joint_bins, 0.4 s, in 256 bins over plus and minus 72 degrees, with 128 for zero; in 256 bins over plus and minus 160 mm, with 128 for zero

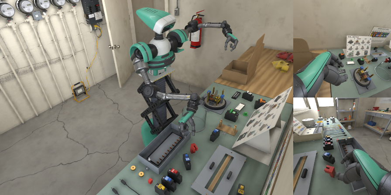R joints 49 19 -30 67 -18 -99 133, 638 -365 102, 56 -24 -79, -39 -92 1, 19, tips 15 23 125, 16 71 125, 6 43 74, -10 40 66, -22 39 59. L joints 69 110 -56 113 132 -49 22, 417 370 344, 12 -70 -70, -98 -18 1, 15, tips 15 -26 125, 15 -68 126, 6 -43 74, -10 -40 66, -21 -39 59. Torso joints 311. Base. Camera 1108 -993 912, -66 49 -57, 64 76 -9

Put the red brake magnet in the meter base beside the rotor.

137 122 127 102 127 144 132 51 128 128 128 128 128 128 128 128 128 128 128 128 128 128 128 128 128 128 128 128 128 128 40 128 128 128 128 128 128 128 128 128 128 128 128 128 128 128 128 128 128 128
